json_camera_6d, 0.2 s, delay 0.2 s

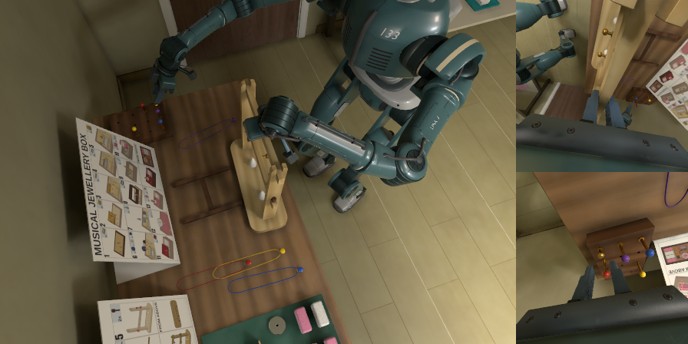R -350 -264 1243, -46 52 72, 30 85 -42, 29. L 13 -104 907, -14 3 99, -95 26 -14, 14. Base. Camera 1097, -2 -44 -90
{"right": {"position": [-0.350, -0.264, 1.243], "rotation": [0.834, -0.023, 0.552, 0.303, 0.854, -0.422], "gripper": 0.029}, "left": {"position": [0.013, -0.104, 0.907], "rotation": [0.266, 0.964, 0.009, -0.954, 0.264, -0.142], "gripper": 0.014}, "base": [0.000, 0.000, 0.000]}

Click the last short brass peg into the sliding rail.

{"right": {"position": [-0.352, -0.256, 1.256], "rotation": [0.834, -0.026, 0.551, 0.305, 0.853, -0.423], "gripper": 0.029}, "left": {"position": [0.014, -0.096, 0.921], "rotation": [0.294, 0.956, -0.001, -0.949, 0.291, -0.124], "gripper": 0.000}, "base": [0.000, 0.000, 0.000]}
